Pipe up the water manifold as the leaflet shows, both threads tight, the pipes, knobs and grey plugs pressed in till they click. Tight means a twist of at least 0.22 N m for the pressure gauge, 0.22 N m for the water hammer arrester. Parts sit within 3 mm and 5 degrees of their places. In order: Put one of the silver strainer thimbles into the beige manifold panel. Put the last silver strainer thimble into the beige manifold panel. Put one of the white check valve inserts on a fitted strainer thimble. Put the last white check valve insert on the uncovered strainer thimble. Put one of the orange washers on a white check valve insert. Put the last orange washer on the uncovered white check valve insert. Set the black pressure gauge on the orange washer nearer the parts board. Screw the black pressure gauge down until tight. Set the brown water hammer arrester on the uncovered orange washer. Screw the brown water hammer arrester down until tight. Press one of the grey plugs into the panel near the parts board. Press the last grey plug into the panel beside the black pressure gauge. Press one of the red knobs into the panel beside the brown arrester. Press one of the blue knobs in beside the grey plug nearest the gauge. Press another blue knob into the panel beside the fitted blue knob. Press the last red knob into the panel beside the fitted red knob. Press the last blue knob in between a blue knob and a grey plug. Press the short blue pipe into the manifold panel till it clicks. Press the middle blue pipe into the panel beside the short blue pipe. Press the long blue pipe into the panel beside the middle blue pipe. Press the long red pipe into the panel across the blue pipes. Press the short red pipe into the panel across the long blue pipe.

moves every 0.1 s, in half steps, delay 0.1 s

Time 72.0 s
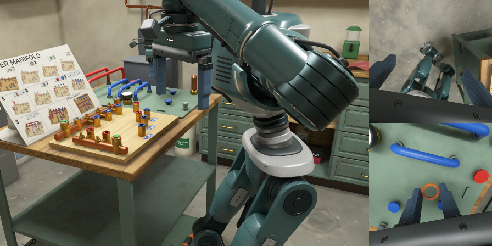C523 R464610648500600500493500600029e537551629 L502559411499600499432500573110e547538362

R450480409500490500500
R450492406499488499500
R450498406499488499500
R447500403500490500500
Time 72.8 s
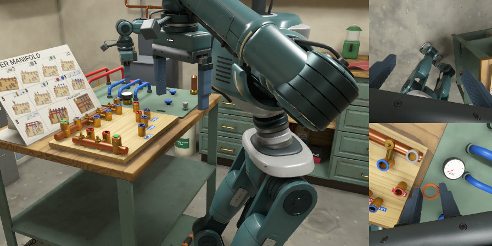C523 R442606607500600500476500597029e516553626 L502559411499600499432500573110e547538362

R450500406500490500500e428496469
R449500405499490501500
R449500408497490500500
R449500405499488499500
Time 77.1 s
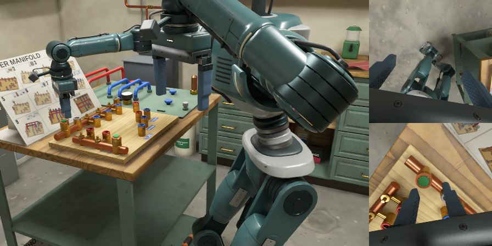C523 R402613536497600504447495585039e466557576 L502559411499600500432500573110e547539362

R538496592499462499500
R538500594499460499500
R538500594499462499500
R538500594499462499500
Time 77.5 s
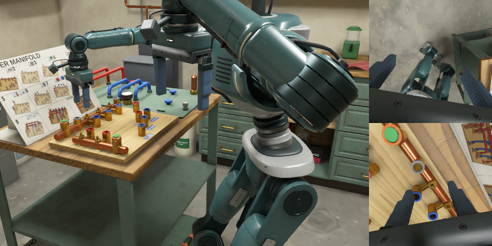C523 R411611556497600503427496568061e475555595 L502559411499600500432500573110e547539362

R540500593500462497500e557492563
R538500594500462497500
R538500594500462497500
R540500596500462497500
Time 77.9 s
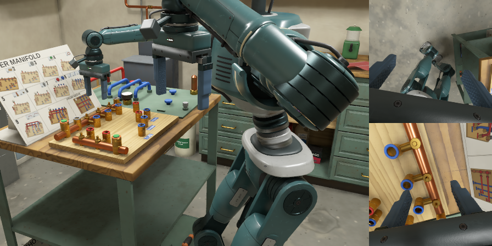C523 R419611577497600501411497545066e488554609 L502559411499600500432500573110e547538362

R540500593501462499500
R538502594501460499500
R538506594500460497500
R540510593500462497500
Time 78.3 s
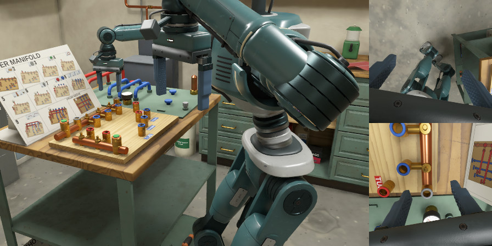C523 R428611597499600500401499517066e500554619 L502559411499600500432500573110e547538362

R537518587500468500500
R534524585500472500500
R526524567501482499500
R518518543501492499500
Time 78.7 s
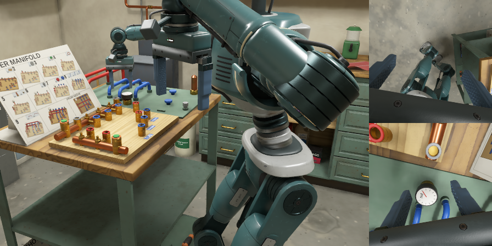C523 R437615617500600500400500492066e511554624 L502559411499600500432500573110e547538362

R509508519
R505502507
hold
hold
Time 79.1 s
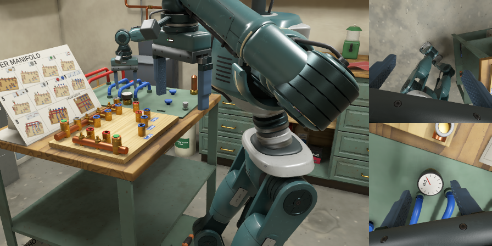C523 R439617623500600500401500488066e513554625 L502559411499600499432500573110e547538362

R499506499
R500512500
R500522500
R500530500
R501534499
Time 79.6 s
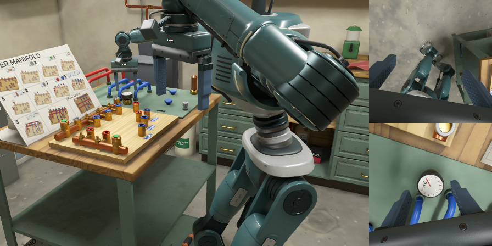C523 R439620623500600500401500488066e513555624 L502559411499600499432500573110e547538362

R501534499
R500524500
R500516500
hold
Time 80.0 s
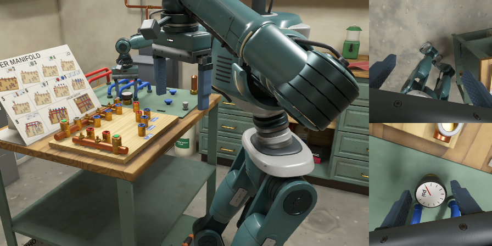C523 R439627623500600500401500488066e512556624 L502559411499600499432500573110e547538362

hold
R500500500499500501478
hold
hold
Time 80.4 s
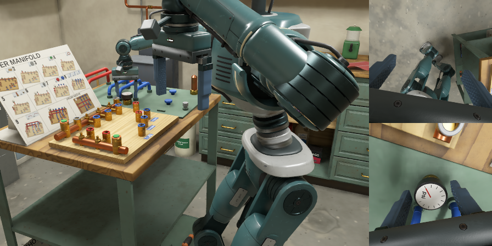C523 R439627623500600500401500488061e512556624 L502559411499600499432500573110e547538362

hold
hold
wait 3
R500488500
R499472499
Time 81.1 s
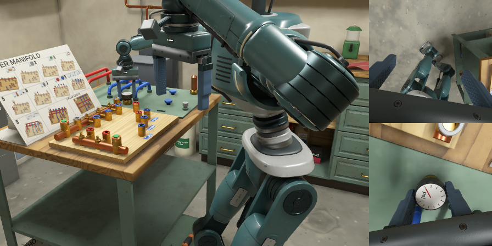C523 R439627623500600500401500488048e512556624 L502559411499600499432500573110e547538362

R495446490500498500500
R490428478501492499500
R483416460500482500500e486484498
R476418446500472500500e474482493
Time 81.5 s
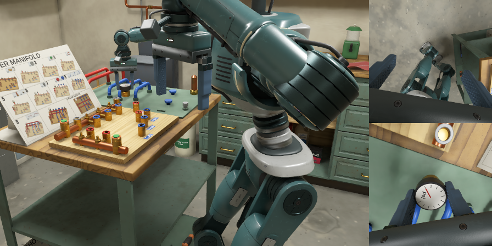C523 R438615619500600500401500484048e512555624 L502559411499600499432500573110e547538362

R471430431500468500500
R466446418500466500500
R460464410500464500500
R460480407500466500500
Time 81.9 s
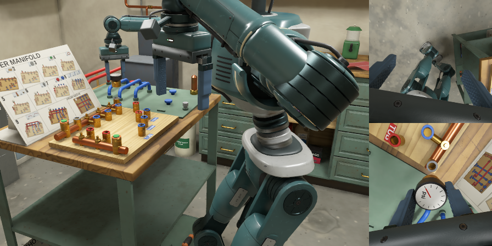C523 R431601603500600500408500460048e505552621 L502559411499600499432500573110e547538362

R460490404500466500500
R460496404500466500500
R460500404500466500500e440496453
R460500404499466501500e440496450
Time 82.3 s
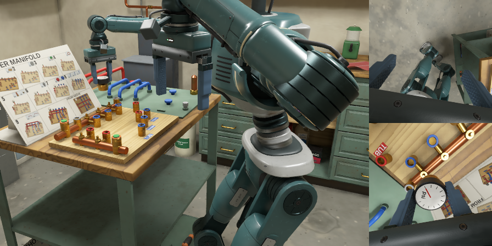C523 R422599582501600500422501438048e492552613 L502559411499600499432500573110e547538362

R459498403499466501500e443498440
R457500401500466500500e442496431
R459500403500466500500
R459502403499466501500
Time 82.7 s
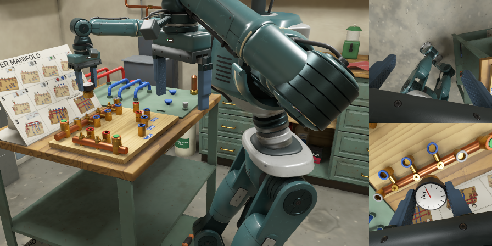C523 R412600561501600500440501420048e478551600 L502559411499600499432500573110e547538362

R460508404499466501500
R462514406499468501500
R465520414500474500500
R470524426500482500500
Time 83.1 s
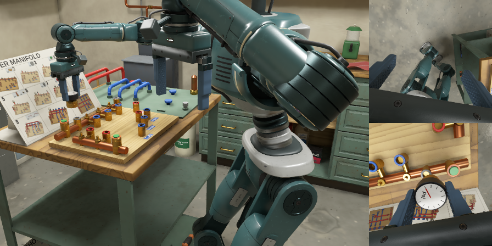C523 R403602541501600500462500408048e468552582 L502559411499600499432500573110e547538362

R479520449500490503500
R487512469
R495504487
R498502496
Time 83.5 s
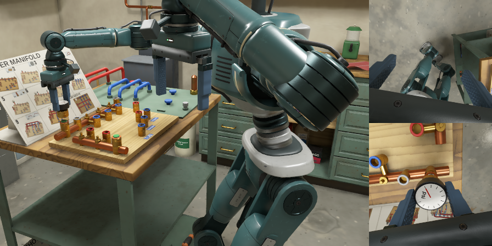C523 R399605531500600500468500405048e464553569 L502559411499600499432500573110e547538362

hold
hold
hold
R501502501
R503508500500500497500
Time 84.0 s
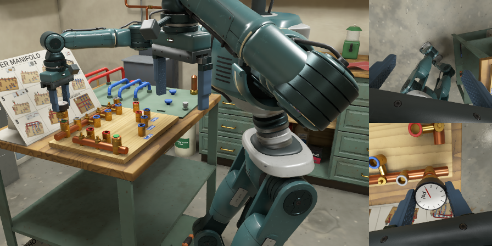C523 R399606531500600500468500405048e464554569 L502559411499600499432500573110e547538362

R504510501
R503510500
R500508500
R500510500
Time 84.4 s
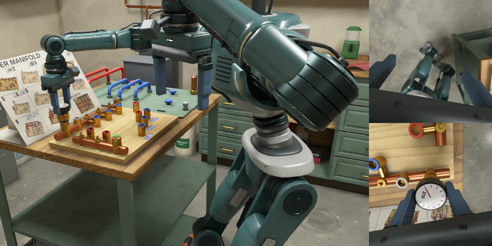C523 R400608531501600500468500405048e464555569 L502559411499600499432500573110e547538362

R500510500e499500499
R501510501e500498503
R501510499
R500510500
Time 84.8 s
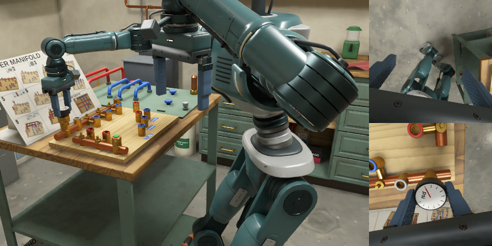C523 R400611531501600500468501405048e464555569 L502559411499600499432500573110e547539362

R500510500
R500510500
R500512500
R500500500
hold
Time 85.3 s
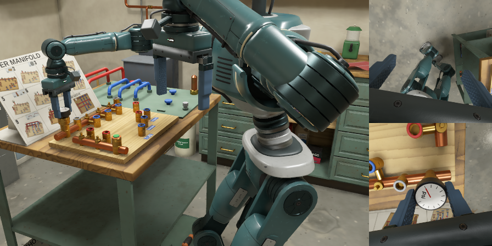C523 R400611531501600500468500405049e464556569 L502559411499600499432500573110e547539362

hold
hold
hold
hold
R500500500501544499508
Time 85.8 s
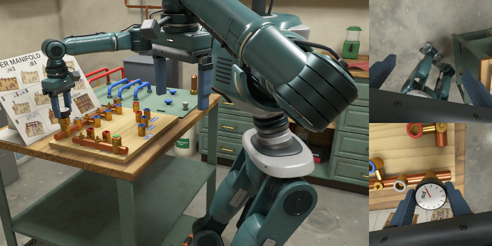C523 R400611531501600500468500405048e464556569 L502559411499600499432500573110e547539362

R500500500501588499500
R500500500501602499500
R500500500501602499500e500496500
R500500500503604497500
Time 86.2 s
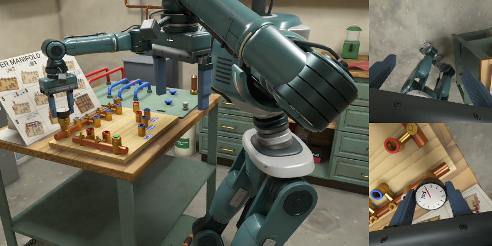C523 R400611531500600499420500440049e464557569 L502559411499600499432500573110e547539362

R501500501503604497500
R501500501503604497500
R501500501503604497500
R503500500501604499500e499498499
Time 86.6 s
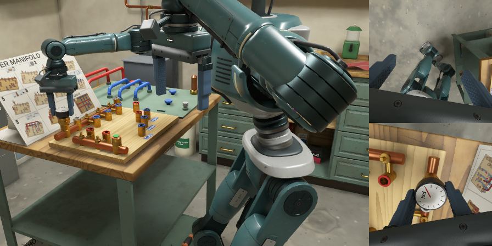C523 R399611530500600500401500515049e464557569 L502559411499600499432500573110e546539362

R503500500500602497500
R503500500500604497500
R503500500500604497500
R503500500500602497500e501500501
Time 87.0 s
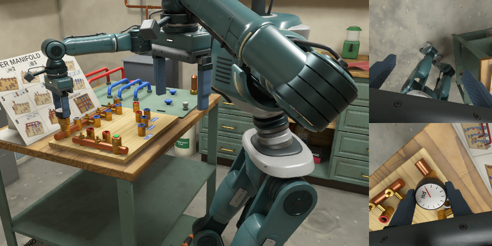C523 R399612531500600500440500580049e464557569 L502559411499600500432500573110e547539362

R504500498500604497500
R504500498500602497500
R504500498501604499500e501500501
R504500498501604499500
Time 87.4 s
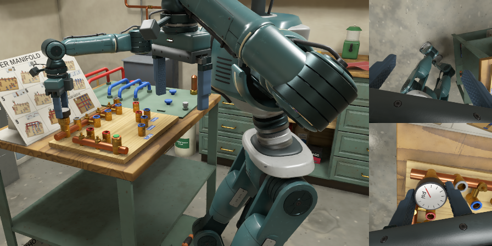C523 R399612531500600500513500599049e464557569 L502559411499600499432500573110e547539362

R504500498500604497500
R504500498500602497500e500498500
R504500498501604499500
R503500497501604499500
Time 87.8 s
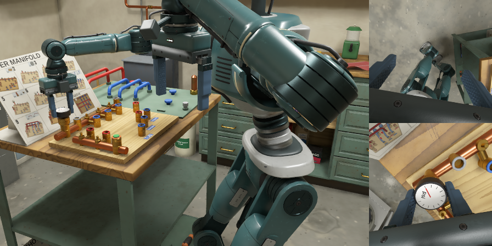C523 R399612531500600500579500561049e464557569 L502559411499600499432500573110e547539362

R503500497501604499500
R503500497500602497500e500500497
R503500497500604497500
R503500497501602499500
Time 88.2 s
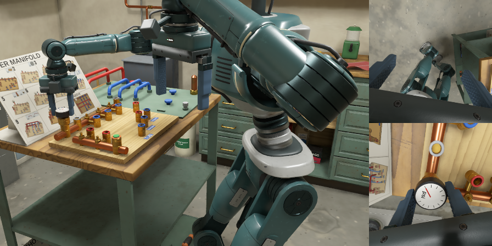C523 R400612531500600500599500487049e464558569 L502559411499600499432500573110e547539362

R503500497501596499500e500500497
R501500496500562497500
hold
hold
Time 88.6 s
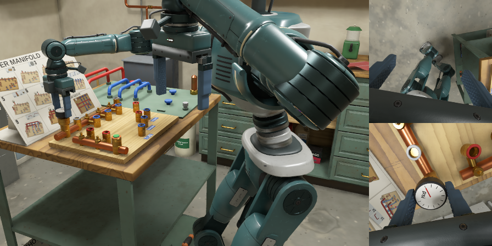C523 R400612531501600501577500436049e464558569 L502559411499600499432500574110e547538362

hold
R500500500500500500500
hold
hold
hold
R500500500500500500510
R500500500500500500508
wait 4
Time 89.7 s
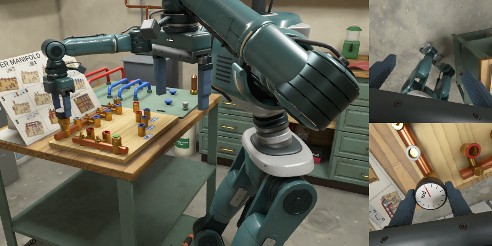C523 R400612531501600501577500436051e464558568 L502559411499600499432500573110e547538362

hold
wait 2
R500500497500500503500
R500502497500482503500
R500502500500440500500
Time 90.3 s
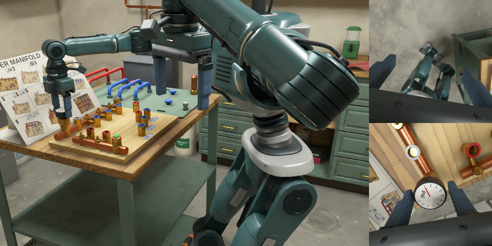C523 R400612531499600501578501437057e464558569 L502559411499600499432500573110e547538362

R499500501500406500500
R500500500500394500500
R500500500500392500500e501496501
R500500500500392500500
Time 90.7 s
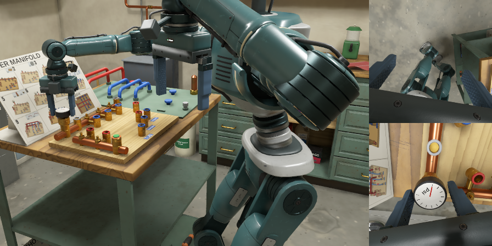C523 R400612531499600501600501501057e464558569 L502559411499600499432500573110e547538362

R500500500500390500500 L500500500
R500500500500390500500e500494503
R500498500500392500500
R500498500500390500500
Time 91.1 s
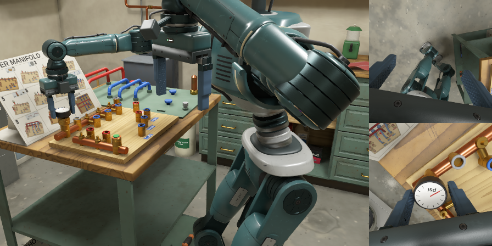C523 R400612531499600501567500574057e464557569 L502559411499600500432500573110e547538362

R500500500500392500500
R500502500500394500500
R500502500500392500500e499496499
R500500500500390500500
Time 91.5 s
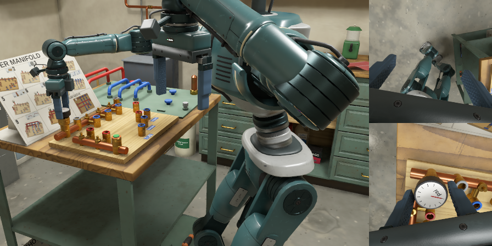C523 R400612531499600500492500600057e464557569 L502559411499600499432500573110e547538362

R500498500500392500500
R501500501500390500500
R500500500500390500500e500494500
R500500500500392500500
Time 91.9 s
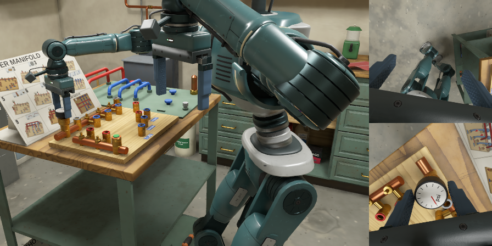C523 R400612531500600500422500562057e464557569 L502559411499600499432500573110e547538362

R500500500500392500500
R500500500500392500500
R500500500501392501500e499496499
R500500500501390501500
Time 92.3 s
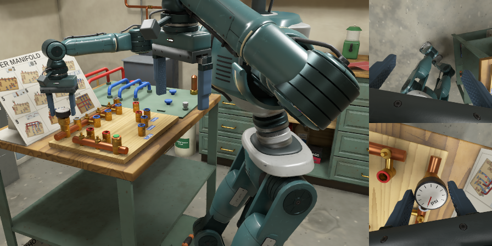C523 R400612531500600500401500485057e464557569 L502559411499600499432500573110e547538362

R500500500500392500500
R500500500500390500500
R500500500500390500500e500496500
R500500500500392500500
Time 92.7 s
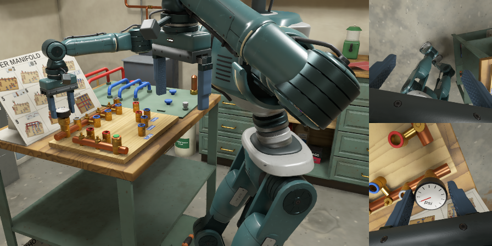C523 R400612531500600501443501418057e464556569 L502559411499600499432500573110e547538362

R500500500500392500500
R500502500500392500500
R500500500500406500500e500494503
R500500500500450500500
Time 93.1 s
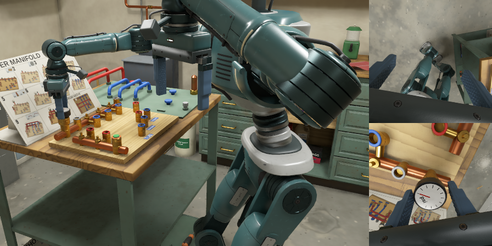C523 R400612531500600501520501402057e464556569 L502559411499600499432500573110e547537362

R499498501500486500500
hold
R500500500500500500490
hold
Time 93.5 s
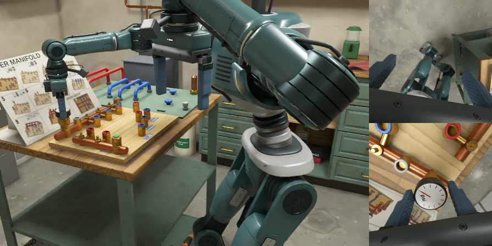C523 R400612531500600501533501406057e464555569 L502558411499600500432500573110e547538362

hold
hold
R501500499500518500500
R501500499500560500497
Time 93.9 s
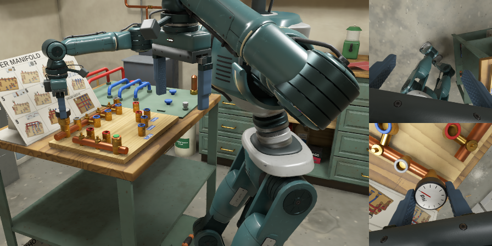C523 R400612531499600501531501405049e464555569 L502559411499600499432500573110e547538362

R500500500500594500500
R500500500500606500500
R500500500500608500500e500498500
R500500500500610500500
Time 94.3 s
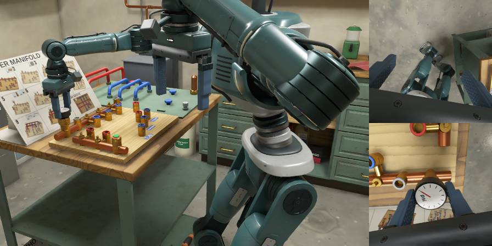C523 R400612531500600501464501407049e464556569 L502559411499600499432500573110e547538362

R500502500500610500500
R500500500500608500500
R500500500500608500500e501498501
R501500501500608500500
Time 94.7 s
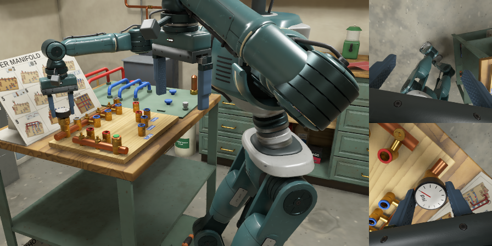C523 R400612531500600501407500462049e464557569 L502559411499600499432500573110e547538362

R501500501500608500500
R501500501500610500500e502498504
R501500501500610500500
R501500501500610500500
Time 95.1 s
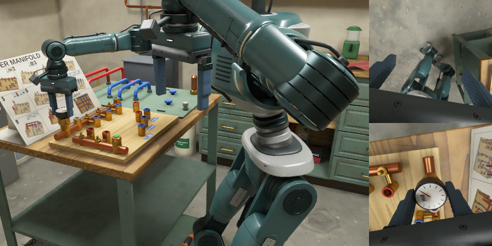C523 R399612531500600501409499542049e464556569 L502559411500600499432500573110e547538362

R503500500500608500500
R503500500500610500500
R503500500500610500500e500496503
R503500500500608500500
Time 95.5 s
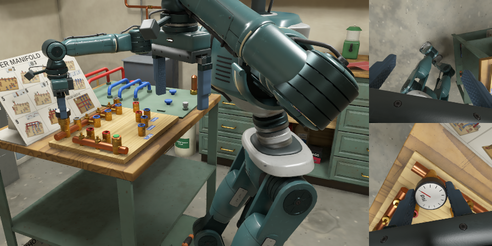C523 R399612531499600500469499595049e464557569 L502559411499600499432500573110e547538362

R503500500499608499500
R503500500499610499500
R503500500500608500500
R503500500500608500500e499500499
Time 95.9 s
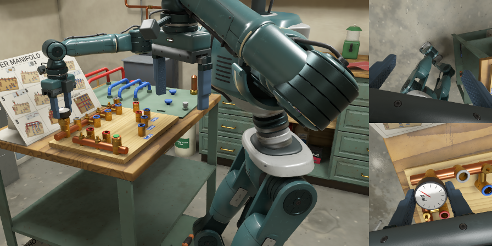C523 R399612531499600501548500588049e464557569 L502559411499600499432500573110e547538362

R503500500499610499500
R501500499499610499500
R501500499499608499500e500500500
R501500499500608500500
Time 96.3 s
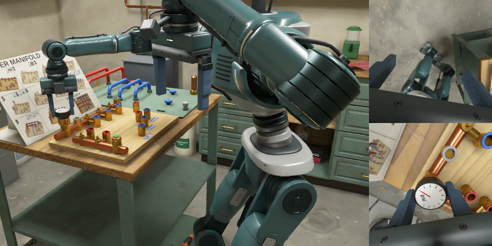C523 R399612531499600501597501524049e464558569 L502559411499600499432500574110e547538362

R501500499500610500500
R501500499500608500500
R501500499500592500500e501498501
R501500499500550500500
